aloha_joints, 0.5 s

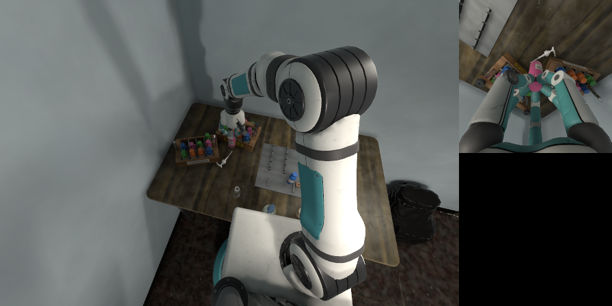R joints -33 30 102 0 47 -40, 515 292 248, 0 0 -100, 30 95 0, 18, tips 0 -17 146, 16 -5 146, 10 14 146, -10 14 146, -16 -5 146. Torso joints 742. Base. Camera 9 203 923, 51 10 -86, 20 -98 0
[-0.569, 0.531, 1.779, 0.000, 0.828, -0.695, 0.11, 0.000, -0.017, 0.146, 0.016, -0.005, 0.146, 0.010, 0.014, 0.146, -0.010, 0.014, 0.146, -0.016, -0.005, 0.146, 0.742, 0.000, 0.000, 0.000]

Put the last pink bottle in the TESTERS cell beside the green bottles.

[-0.644, 0.618, 1.577, 0.003, 0.939, -0.998, 0.02, 0.000, -0.004, 0.139, -0.002, 0.000, 0.136, 0.001, 0.002, 0.138, 0.002, -0.002, 0.134, 0.000, 0.000, 0.136, 0.742, 0.000, 0.000, 0.000]
